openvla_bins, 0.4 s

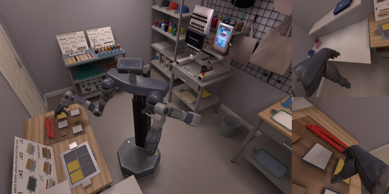R -800 182 1551, -3 76 65, -91 25 -33, 66, tips 15 -8 124, 15 102 125, 6 44 74, -10 40 66, -21 39 60. L 28 289 982, 0 76 65, 43 -59 68, 96, tips 15 12 123, 21 -106 124, 4 -106 125, -12 -107 122, -28 -104 102. Base. Camera 1203, 0 -76 -65

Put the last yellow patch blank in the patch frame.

105 103 163 126 132 130 175 128 128 128 128 128 128 128 128 128 128 128 128 128 128 128 128 128 128 128 128 128 255 128 128 128 128 128 128 128 128 128 128 128 128 128 128 128 128 128 128
